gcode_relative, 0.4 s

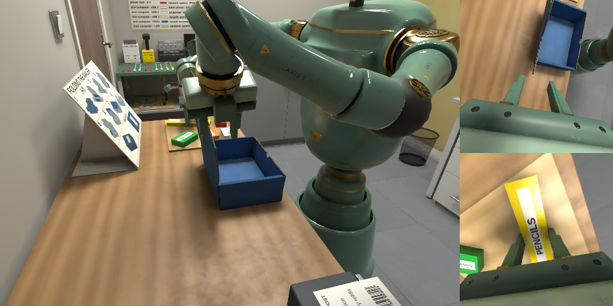R 490 -399 824, 0 0 -100, -40 -92 0, 45. L 577 241 1045, -13 -40 -91, -99 13 8, 44. Base. Camera 734 696 1258, -32 -82 -47, -93 36 1

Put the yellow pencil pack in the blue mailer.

T1 G91 G1 X-1.0 Y2.6 Z21.1 A0.0 B0.1 C-1.0 S33.1
